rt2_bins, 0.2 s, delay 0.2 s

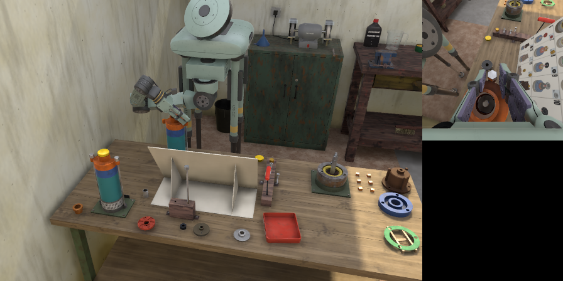R 452 -53 287, -18 68 -71, 97 26 0, 27. Base. Camera 1957 408 1142, -83 -18 -53, -21 98 0

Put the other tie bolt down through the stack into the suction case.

0 134 130 146 128 129 118 198 128 128 128
